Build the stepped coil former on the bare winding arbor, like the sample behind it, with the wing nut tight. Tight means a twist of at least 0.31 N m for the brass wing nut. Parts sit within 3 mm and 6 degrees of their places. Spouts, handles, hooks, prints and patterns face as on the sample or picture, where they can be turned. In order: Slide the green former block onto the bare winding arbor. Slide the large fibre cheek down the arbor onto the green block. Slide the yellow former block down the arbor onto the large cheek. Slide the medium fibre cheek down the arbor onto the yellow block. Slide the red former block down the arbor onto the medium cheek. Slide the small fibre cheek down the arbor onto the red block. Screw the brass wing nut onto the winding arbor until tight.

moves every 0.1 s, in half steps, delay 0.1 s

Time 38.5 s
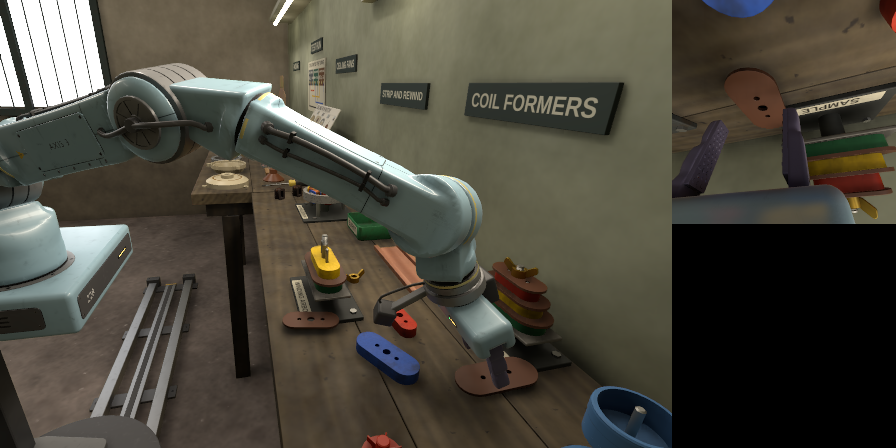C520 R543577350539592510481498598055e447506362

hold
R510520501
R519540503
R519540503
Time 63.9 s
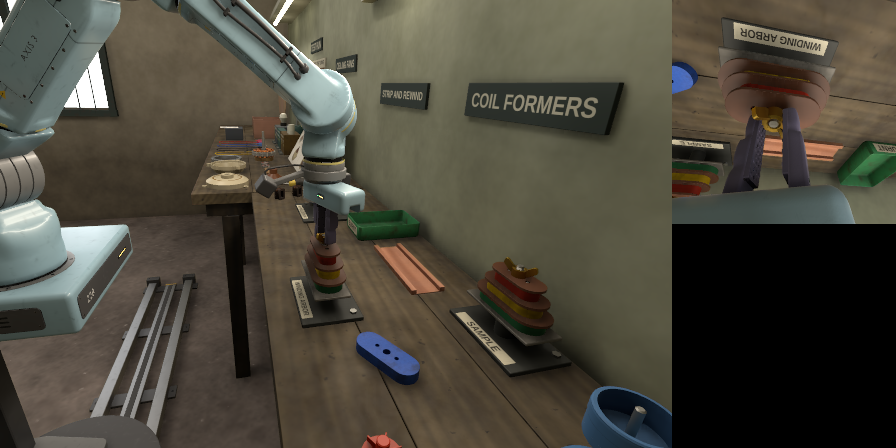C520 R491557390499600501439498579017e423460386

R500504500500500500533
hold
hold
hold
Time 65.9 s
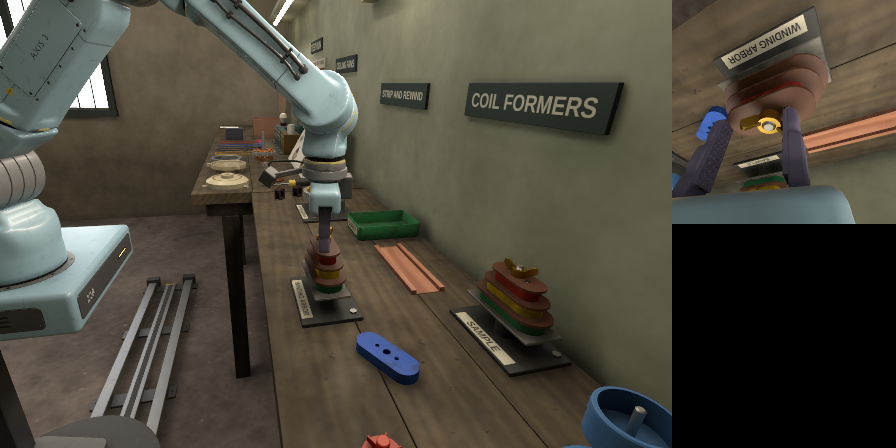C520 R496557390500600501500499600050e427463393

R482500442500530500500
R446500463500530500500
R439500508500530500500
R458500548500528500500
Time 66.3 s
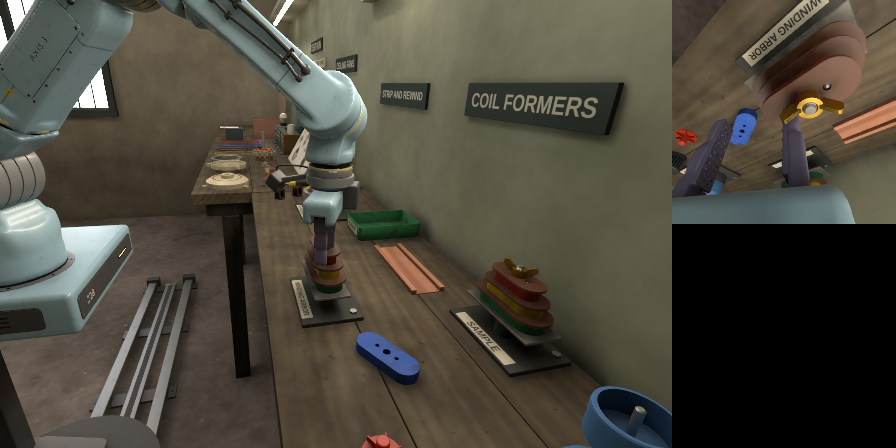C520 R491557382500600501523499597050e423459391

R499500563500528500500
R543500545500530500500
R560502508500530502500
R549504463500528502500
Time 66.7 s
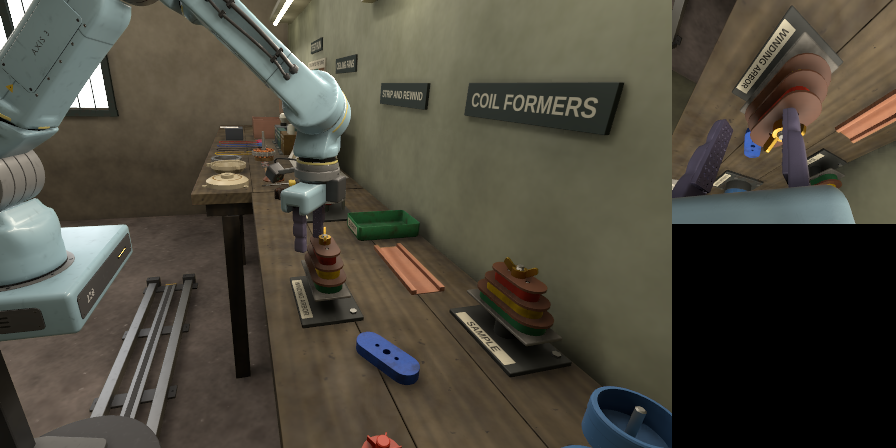C520 R493557391500600500544500590050e426462398

R514502442500528500500
R468500444500530498500
R443500480500530498500
R441500524500530500500
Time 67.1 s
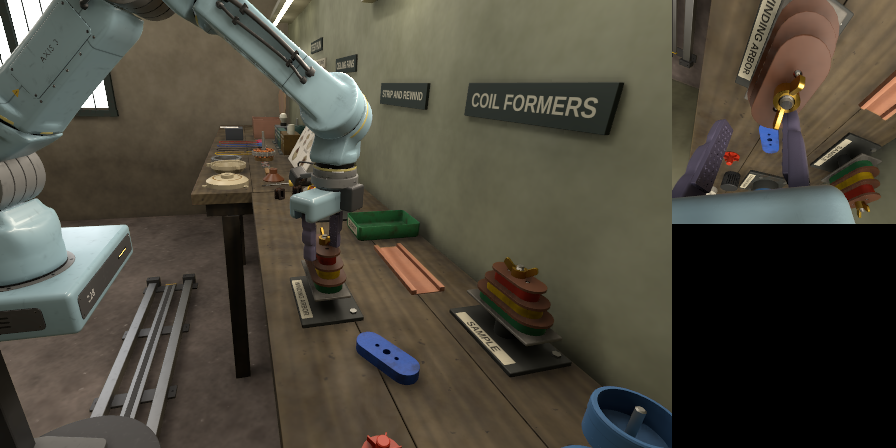C520 R494558382499600500560500580050e426462395

R471500554500528500500
R515500563500528500500
R542502539500522502484
R543502502500510502500
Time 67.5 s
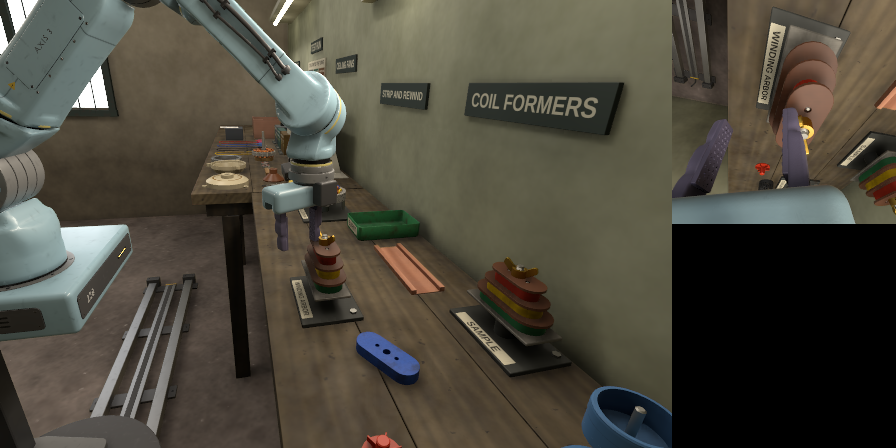C520 R488558390500600500576500565050e422459401

R527500476
R514500482
hold
hold
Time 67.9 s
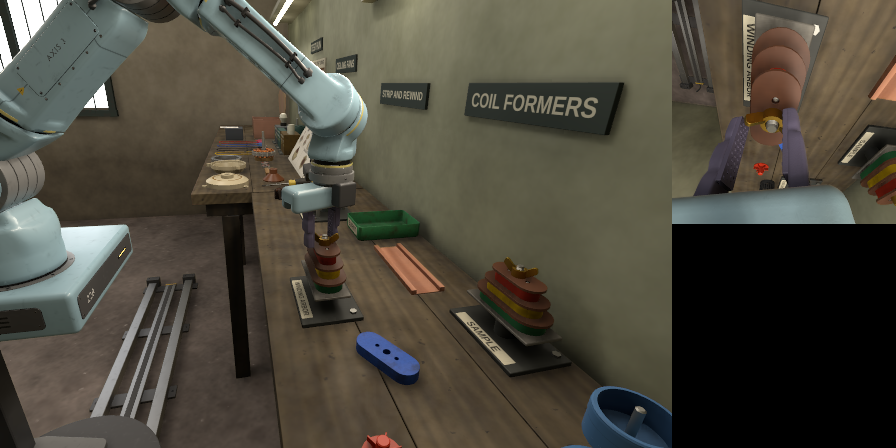C520 R495558389499600500579501561034e427463401

hold
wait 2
R500500500500500500466
hold
hold
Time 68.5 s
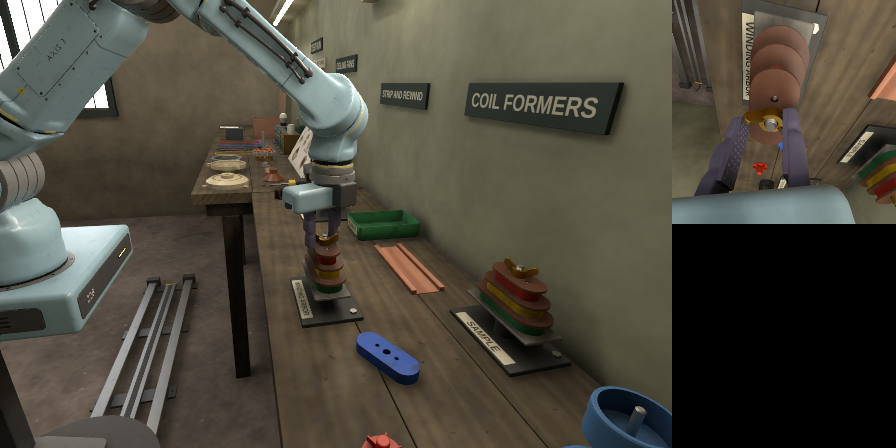C520 R495558389499600500579500561026e427463401

hold
hold
hold
hold
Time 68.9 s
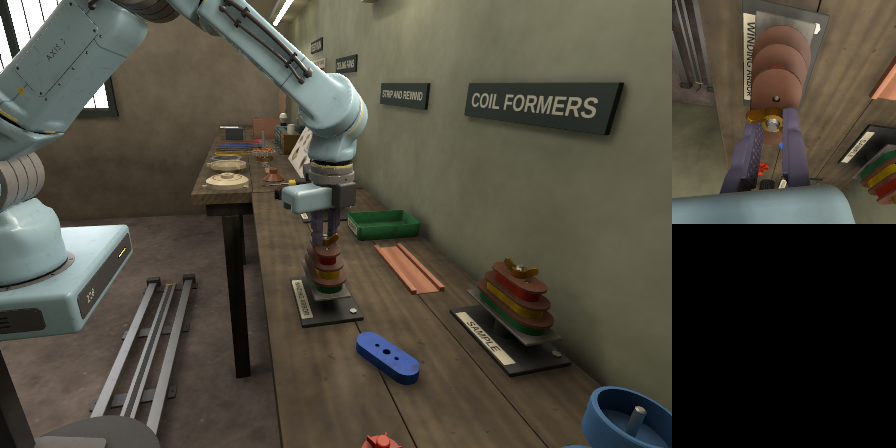C520 R495558389499600500579501561018e427463401

hold
R502500500500522498500
R503500495500560498500
R503500494500588500500
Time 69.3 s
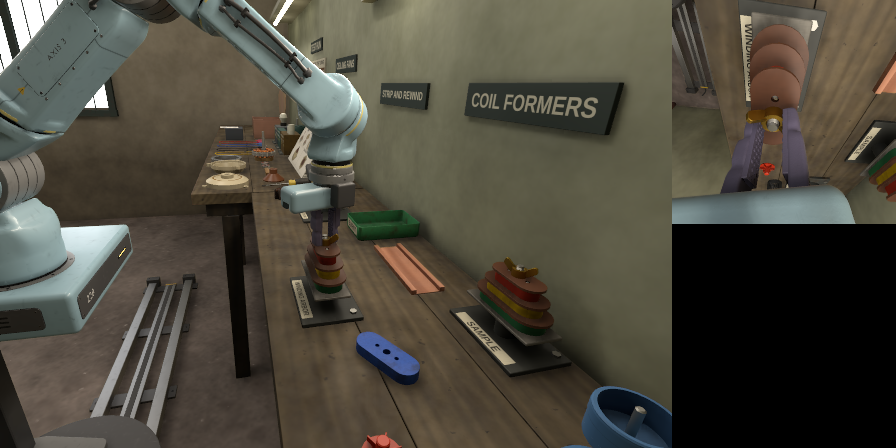C520 R495558389499600500590501544018e427463403

R503500492500598500500
R501500492500598500500
R501500492500598500500
R499500494500582500500
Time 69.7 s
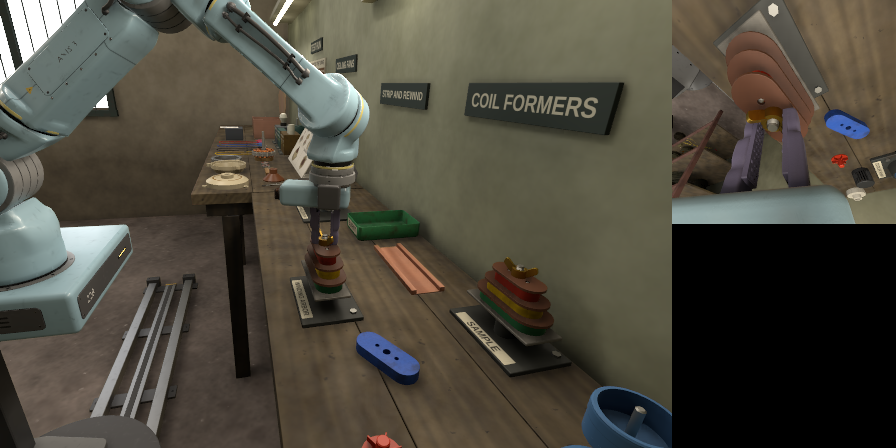C520 R495558387499600500596501473018e428466410

R499500496500556500500
R500500498500532500500
hold
hold
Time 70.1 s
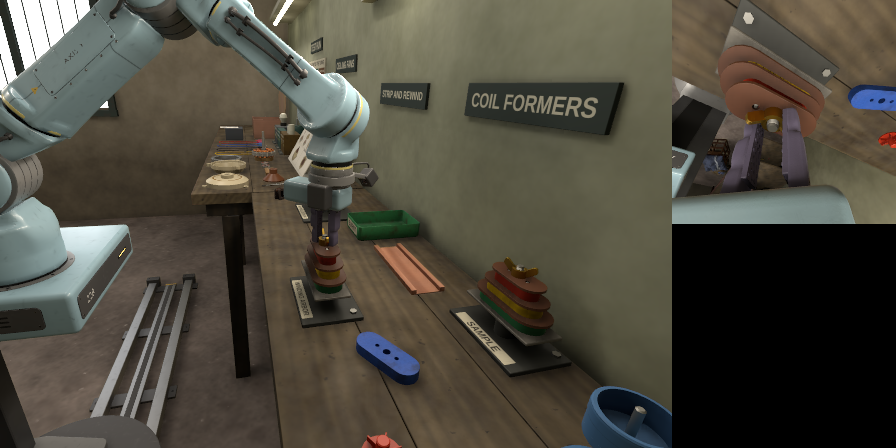C520 R495558386499600500587501450018e429467412

R502500500500506500514
hold
R500500500
hold
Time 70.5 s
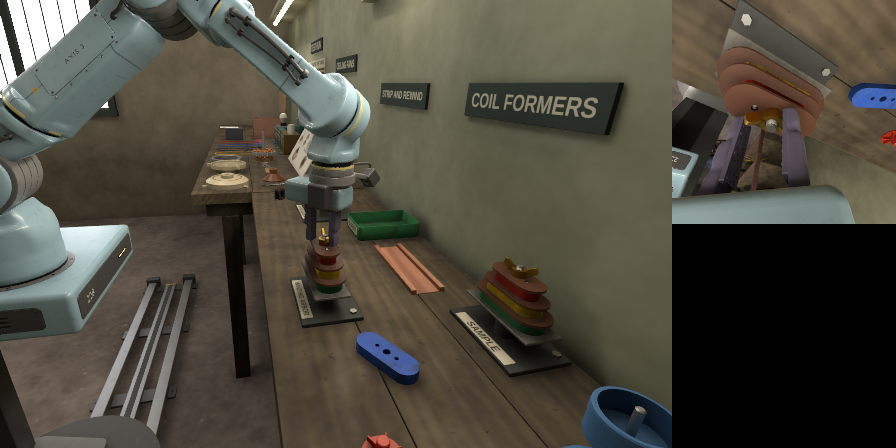C520 R495558386499600500585501448033e429467413

R500498500500498500500
R504496499500490500500
R506488497500484500500
R506464497500488500500
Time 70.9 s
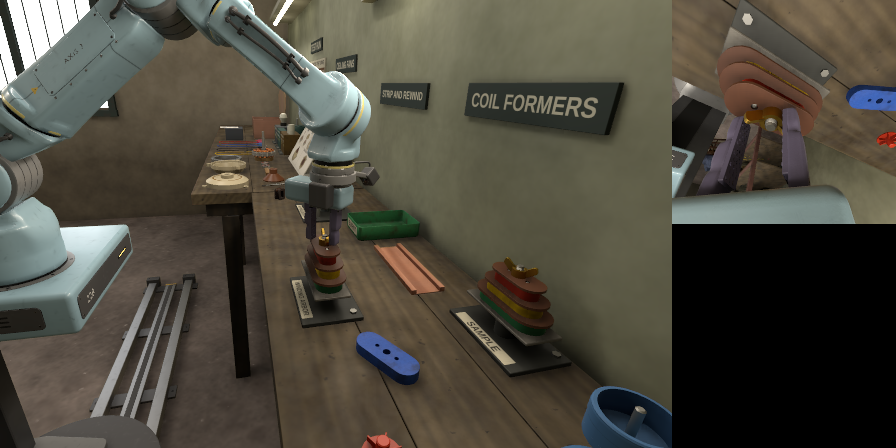C520 R496557386499600500589501453033e429467412

R502438500500496500539
R500416500
R500408500500500500500
R500422498
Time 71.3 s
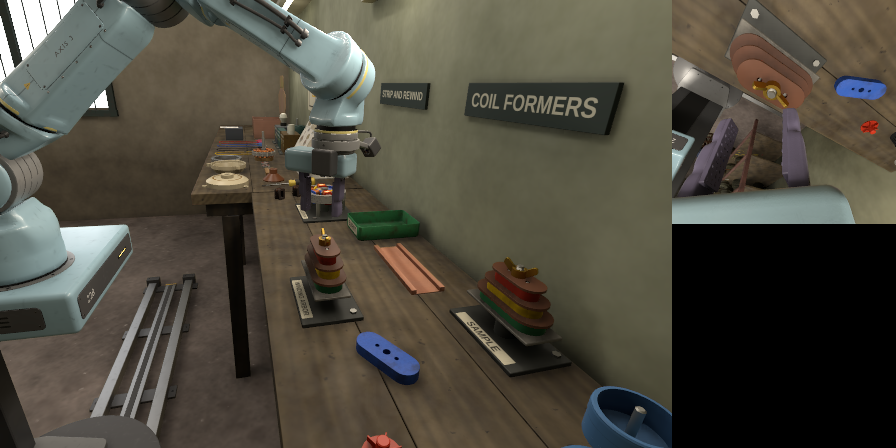C520 R496543386499600500589501455051e425463411

R500446500
R500476500
R502492500
R500500500
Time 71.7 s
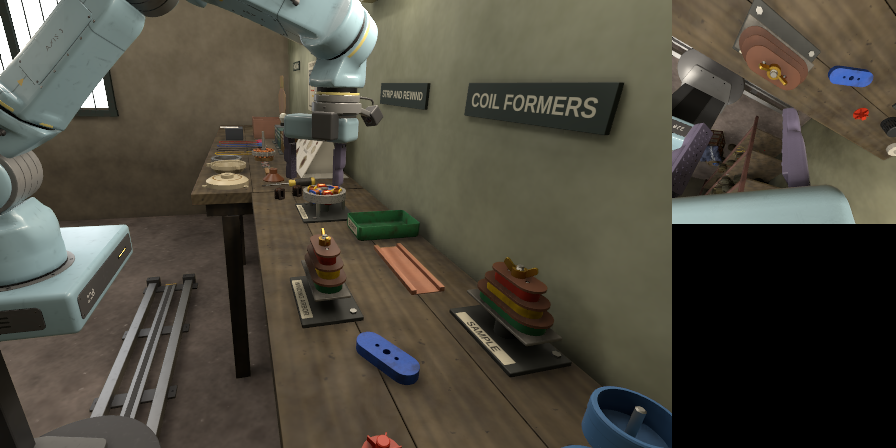C520 R496533386499600500589501455072e421459410

hold
hold
hold
hold
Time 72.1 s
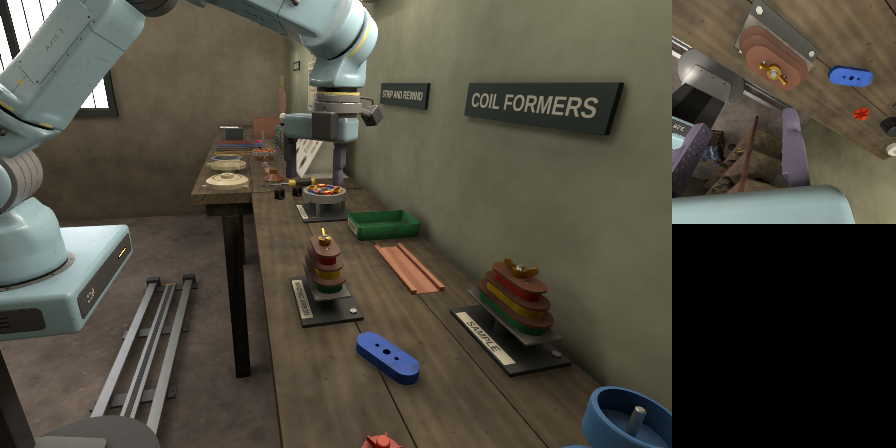C520 R496533386499600500589501455072e421459410

hold
hold
hold
hold
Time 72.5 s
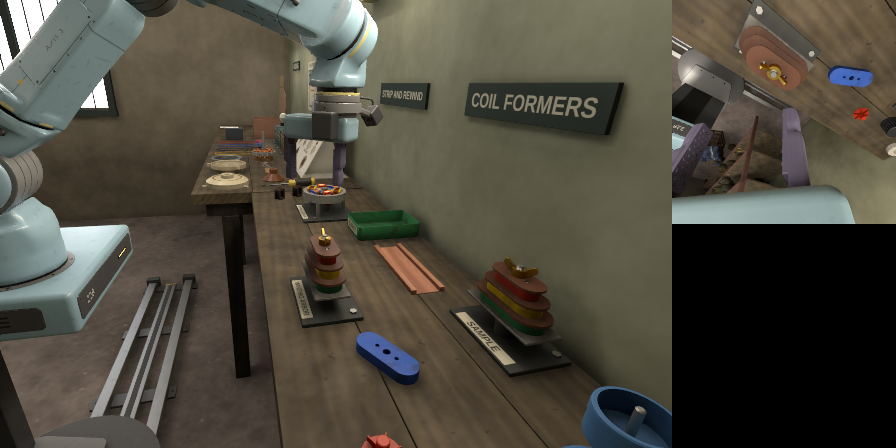C520 R496533386499600500589501455072e421459410

done
